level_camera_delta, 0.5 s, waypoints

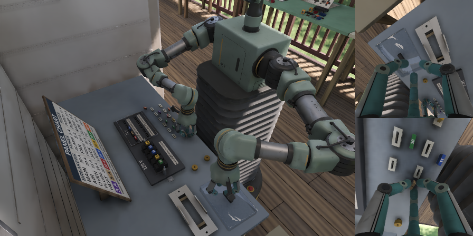R 41 879 806, 1 100 0, 94 -1 35, 14, tips 0 -15 147, 13 8 147, -13 8 147. L 144 741 421, 0 100 0, -85 0 -53, 27, tips 0 22 147, 19 -11 147, -19 -11 147. Base. Camera 901, 0 69 72, 100 1 0

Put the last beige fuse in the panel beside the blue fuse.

R500500500500500500489t500506499i494496498m506496498 L500500500500500500499t500500500i500500500m500500500 B500500500
